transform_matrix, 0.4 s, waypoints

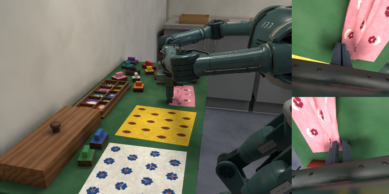R 456 -236 15, -19 -2 -98, 97 15 -19, 11. L 442 -48 13, -1 -1 -100, -100 -9 1, 2. Base. Camera 279 1020 490, 22 -89 -40, -97 -24 0
right matrix: -0.147 0.970 -0.192 0.456 0.989 0.145 -0.025 -0.236 0.004 -0.193 -0.981 0.015; gripper: 0.011
left matrix: 0.085 -0.996 -0.010 0.442 -0.996 -0.085 -0.006 -0.048 0.005 0.010 -1.000 0.013; gripper: 0.002
base: 0.000 0.000 0.000

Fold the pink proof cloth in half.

right matrix: -0.147 0.968 -0.202 0.452 0.989 0.145 -0.028 -0.237 0.002 -0.204 -0.979 0.010; gripper: 0.007
left matrix: 0.087 -0.996 -0.010 0.442 -0.996 -0.087 -0.004 -0.048 0.003 0.011 -1.000 0.011; gripper: 0.000
